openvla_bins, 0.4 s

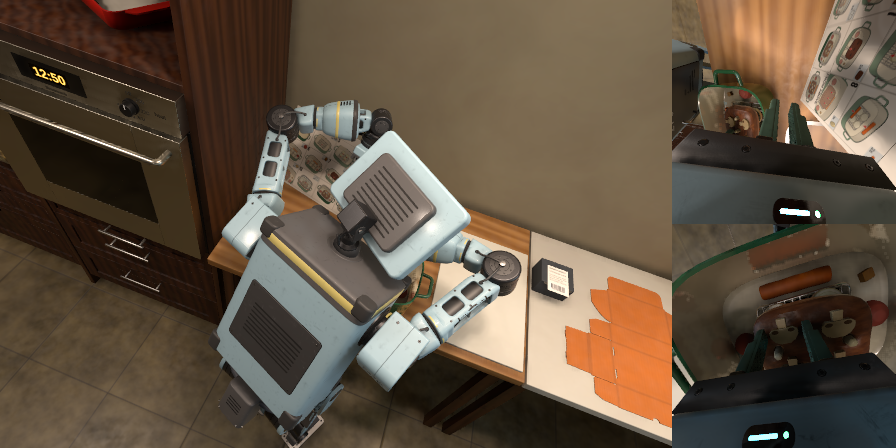R 139 168 1349, -22 75 63, -92 -38 13, 49. L 62 -171 1404, -39 71 58, 47 -39 79, 15. Base. Camera 2081, 15 -62 -77

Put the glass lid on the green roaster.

130 124 123 128 128 128 113 128 128 128 128 128 128 34 128 128 128
